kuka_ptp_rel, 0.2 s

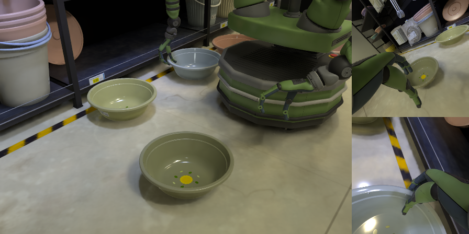R joints 74 55 -11 106 -48 -21 11, 147 -665 91, -26 22 -94, 72 -60 -34, 24, tips 15 14 146, 23 54 144, 6 54 144. L joints 47 46 16 120 -84 -30 -1, 550 293 297, 25 -24 -94, -66 66 -34, 80, tips 15 6 144, 23 -88 144, 6 -88 144. Torso joints 11. Camera 1478 771 892, -59 -62 -52, -72 69 -1

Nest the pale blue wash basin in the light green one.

R: GRIP(20.2)
R: SET_index({index_x 0.0, index_y -3.1, index_z 0.1})
R: SET_middle({middle_x 0.0, middle_y -3.1, middle_z 0.0})
L: GRIP(79.6)
